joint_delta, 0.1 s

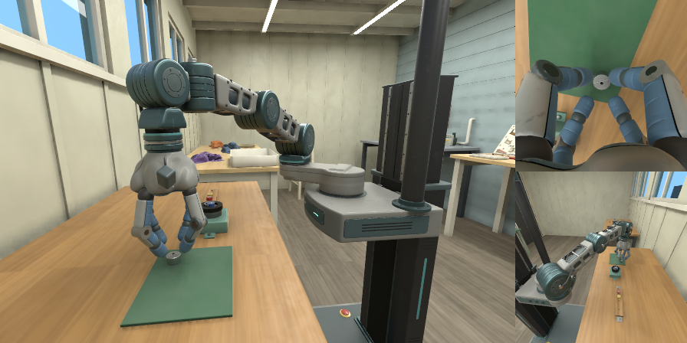R joints 38 -90 63 29 -1 89 83, 521 321 48, 0 0 -100, 87 -50 0, 35, tips 0 -27 158, 27 0 158, 0 27 157, -27 0 158. Torso joints 540. Base. Camera 409 724 250, -10 -97 -20, -99 10 -1

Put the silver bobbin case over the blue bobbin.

R509489512506517482485499t500500500i500500500m500500500r500500500 B500500500
